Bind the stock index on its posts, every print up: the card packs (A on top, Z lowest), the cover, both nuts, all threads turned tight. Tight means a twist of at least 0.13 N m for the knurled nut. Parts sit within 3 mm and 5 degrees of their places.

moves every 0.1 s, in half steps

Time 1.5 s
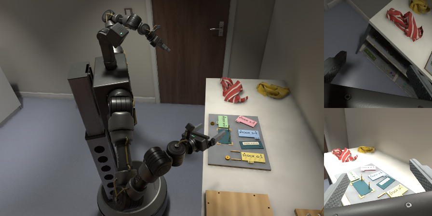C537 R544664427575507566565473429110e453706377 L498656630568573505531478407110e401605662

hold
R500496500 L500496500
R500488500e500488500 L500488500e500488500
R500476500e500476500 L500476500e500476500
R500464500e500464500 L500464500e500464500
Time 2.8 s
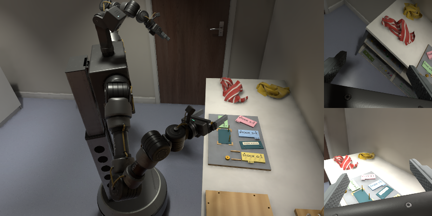C537 R544642427575507566565473429110e454685376 L498635630568573505531478407110e401585662

R500456500e500456500 L500456500e500456500
R500456500e500456500 L500458500e500456500
R500456500e500456500 L500456500e500456500
R500458500e498458501 L500458500e500458500
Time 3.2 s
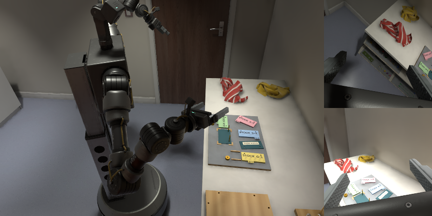C537 R544633427575507566565473429110e454676376 L498626630568573505531478407110e401576662

R500460500e498458501 L500458500e500458500
R500460500e501460502 L500460500e500458500
R500458500e501458502 L500458500e500458500
R500456500e500456500 L500456500e500458500
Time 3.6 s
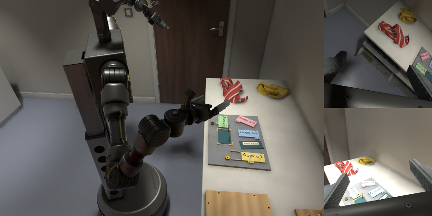C537 R544625427575507566565473429110e454667376 L498617630568573505531478407110e401567662

R500460500e498460501 L500460500e501460502
R500470500e495466505 L498470501e503464505
R500484500e496480507 L498484501e503478505
hold
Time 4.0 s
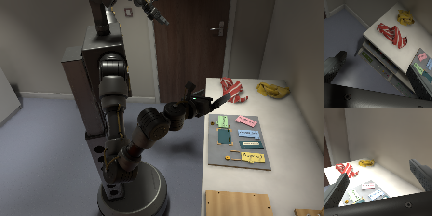C537 R544619427575507566565473429110e453661377 L498611630568573505531478407110e401560663

hold
R500498500
hold
hold
hold
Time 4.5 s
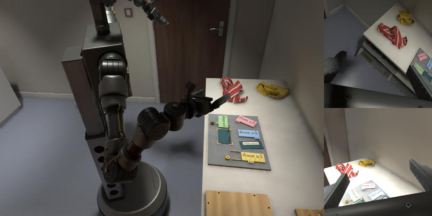C537 R544619427575507566565473429110e453661377 L498611630568573505531478407110e401561663

B501500495
B502500487
L502500499 B503500477
R501500498 L503500497 B504500469
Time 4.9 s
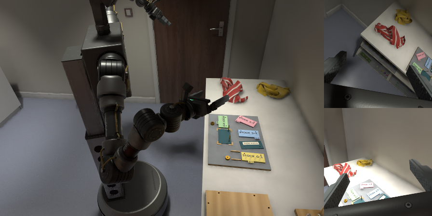C537 R542619423577507563563473427110e449661376 L503611628568573503527478406110e407561663

B505500460
R499500496 B506500452
L501498498 B507500445
B507500439
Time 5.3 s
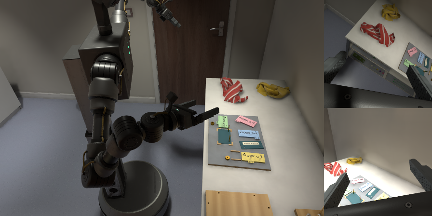C537 R530619406585507552552473419110e431661372 L521611614568573493514478403110e431560663

L502500499 B508499434
R499500498 B509499428
L501500498 B510499424
R499500498 B510499421
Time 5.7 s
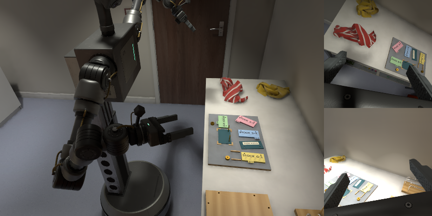C537 R508619383594507532533473410110e404661372 L544611589565573479493478403110e467560655

B510499420
B511499419
B511499419
B510499421
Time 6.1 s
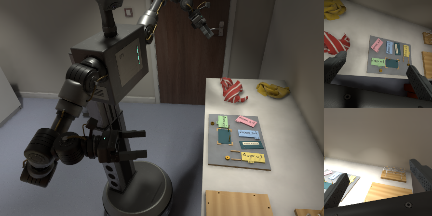C537 R478619364599507508510473404110e375661379 L563611554558573463469478407110e505560638

B509499424
B509499426
B509499432
B508499438
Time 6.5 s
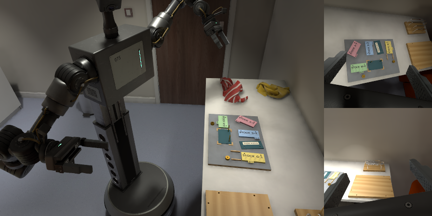C537 R447619354599507486488473404110e349661391 L573611519548573451449478417110e535560614

B507499444
B506499449
R501498502 L499500504 B506500457
B505500466
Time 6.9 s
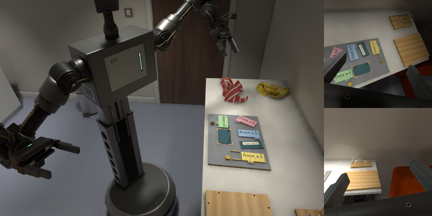C537 R424619351595507470473473408110e334661403 L575611495540573445437478426110e552560594

R502500501 B503500475
L501500502 B502500483
R502498501 L499498504 B501500492
R502498501
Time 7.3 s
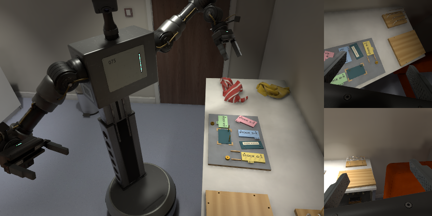C537 R417619350593507465468473409110e329661407 L575611486537573442433478429110e557560587

L501500502
hold
hold
hold
hold
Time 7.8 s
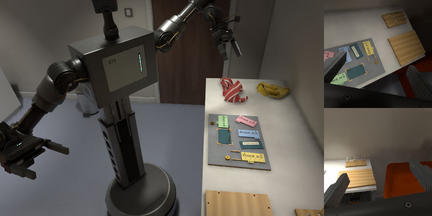C537 R417619350593507465468473409110e330661407 L575611487537573442433478429110e557560587

L502500501498498501500
L510502506499496502500
L521506509495492505500e503516510
L530510511493488506500e504522514
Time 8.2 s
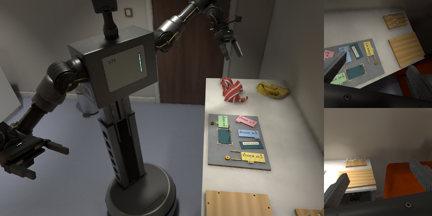C537 R417619350594507465468473409110e330661407 L577612488537573442436475427110e558562588

L537516515491486506500e505530517
L544522519490482509500e507540519
L551530522489480511500e508548521
L556538523489478513500e511554518
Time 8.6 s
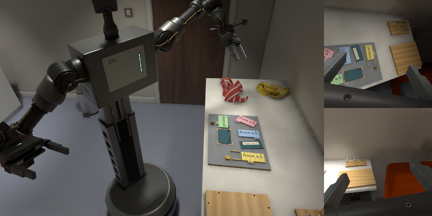C537 R417619350594507465468473409110e330661407 L587617491539571442448465422110e559570592

L558550524490476515500e514560515
L560560523490474517500e516564512
L558574522491474519500e518572506
L555586519492474519500e519576503
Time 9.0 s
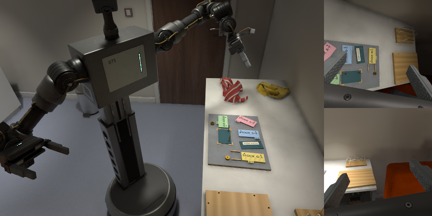C537 R417619350594507465468473409110e330661407 L598630496540572444467454417110e562583595

L549598514497476519500e524580496
L541608508499478521500e527580485
L533618500503480520500e529582476
L524622489505484517500e531582467
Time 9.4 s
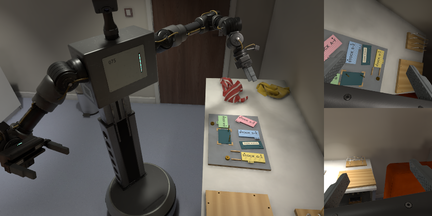C537 R417619350594507465468473409110e330661407 L607653497537578450486451414110e568599592

L514628484508486516500e532580456
L506626478512490515500e532570450
L499620473516494512500e532558442
L494614470519496508500e532550434
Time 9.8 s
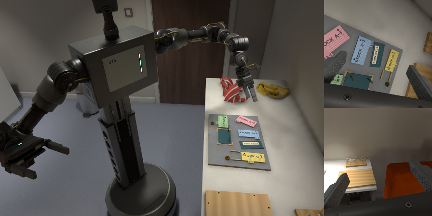C537 R417619350593507465468473409110e330661407 L608678492532585459496458409110e574614582

L490608470520500505500e529544430
L490600472521502503500e528536424
L491590475523504500500e525530423
L496576478524506496500e523520424
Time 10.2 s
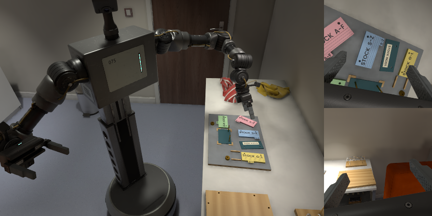C537 R417619350593507465468473409110e330661407 L606697486530591472495472404110e579622567

L500562484525506491500e521512430
L503550487522508490500e516508436
L508540490520508489500e513502441
L510530491520508489500e512498445
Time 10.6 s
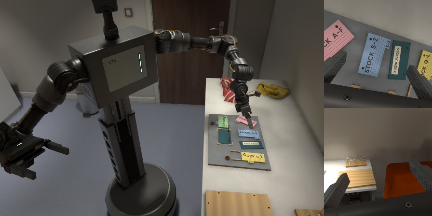C537 R417619350593507465468473409110e330661407 L607707483536592484488487402110e583623554

L513520494518506489500e510498450
L514516496514506490500e506498459
L512510497510504491500e505492465
L510506497508504492500
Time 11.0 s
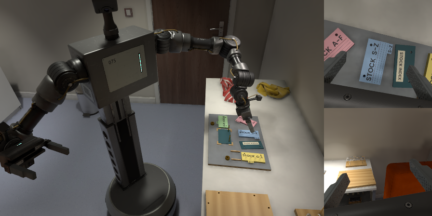C537 R417619350593507465468473409110e330661407 L610710482542590491484498401110e584623546

L508502500507502494500
hold
hold
hold
L500512500500500500461
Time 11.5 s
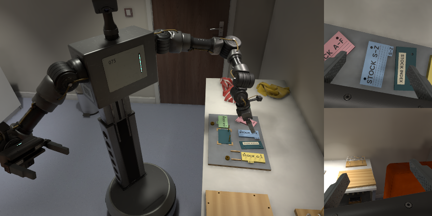C537 R417619350593507465468473409110e330661407 L611710482543590493483500401110e585622543

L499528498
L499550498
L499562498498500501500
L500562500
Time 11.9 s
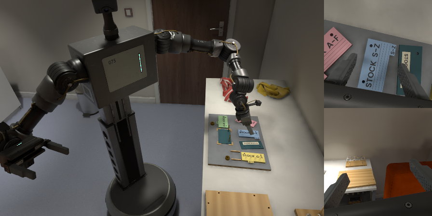C537 R417619350593507465468473409110e330661407 L611719482543590493483500401071e584627542

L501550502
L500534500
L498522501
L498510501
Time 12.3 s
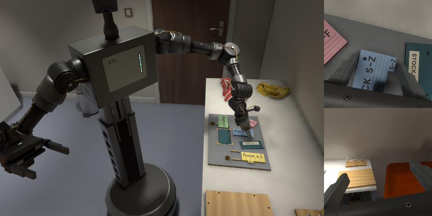C537 R417619350593507465468473409110e330661407 L611727482543590492483499401071e583631541

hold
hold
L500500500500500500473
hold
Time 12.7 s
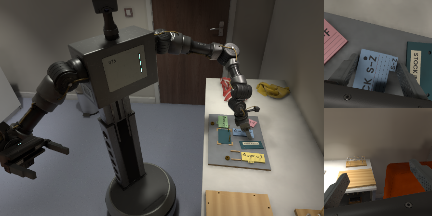C537 R417619350594507465468473409110e330661407 L611728482543590492483500401069e583631541

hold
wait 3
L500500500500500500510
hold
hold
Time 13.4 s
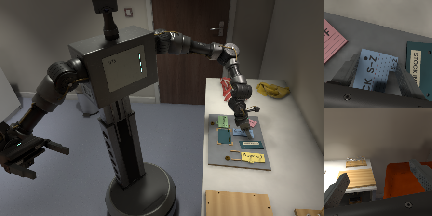C537 R417619350594507465468473409110e330661407 L611728482543590492483500401070e583631541

hold
L498498501
L494498502
L488496503
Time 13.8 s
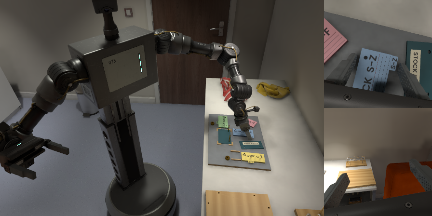C537 R417619350593507465468473409110e330661407 L610727482543590492483500401075e583631541

L479496506500502500500
L473496509
L474500511500502500500e502492506
L482504509500502500500e501494504
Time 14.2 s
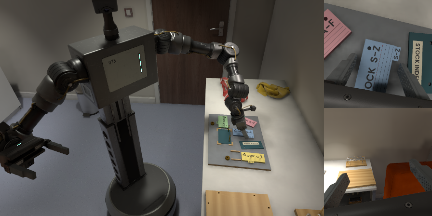C537 R417619350594507465468473409110e330661407 L605727484543590492482499402075e583631543

L489504507e499500504
L493504506
hold
L498500501
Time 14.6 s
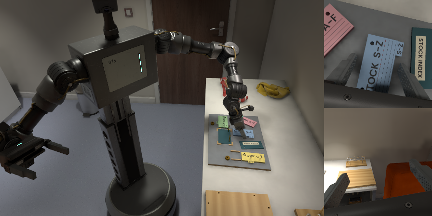C537 R417619350594507465468473409110e330661407 L604728485543590492481500402075e583631544

L498500501500500500469
hold
hold
hold
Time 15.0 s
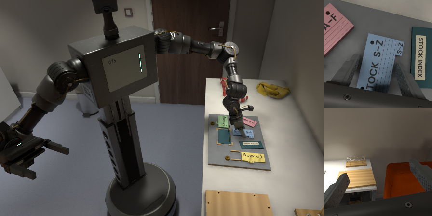C537 R417619350593507465468473409110e330661407 L604728485543590492481500402058e583631544

hold
hold
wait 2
L502490499
L502476499
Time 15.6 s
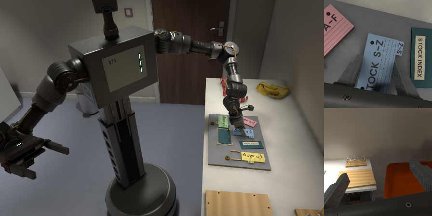C537 R417619350593507465468473409110e330661407 L604726485543590491481500402054e583631544

L500454500
L496438499500504500500
L482426494500526500500
L464428491502552499500
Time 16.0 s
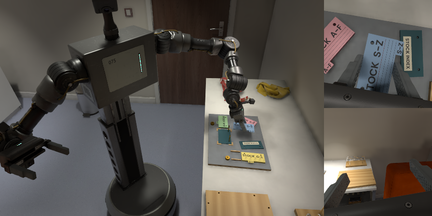C537 R417619350594507465468473409110e330661407 L602714484542590487470500404054e584625547

L447450487500576500500
L436476486500592500500
L430492487501598502500
L428498486499600502500
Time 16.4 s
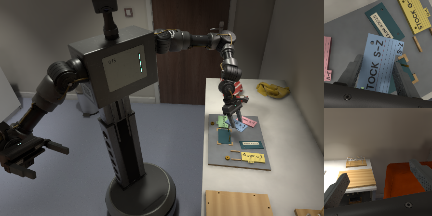C537 R417618351594507465468473409110e330661407 L589709482526590466420501440054e582620560

L426502486498600501500e490488540
L425502489498600501500
L431504491498590501500
L443512496499576502500
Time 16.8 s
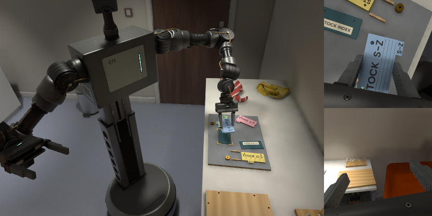C537 R417619350594507465468473409110e330661407 L575709480500590456400500500054e581619566

L464516497501550502500
L485516498500522500500
L496512499500506500500
L498508501
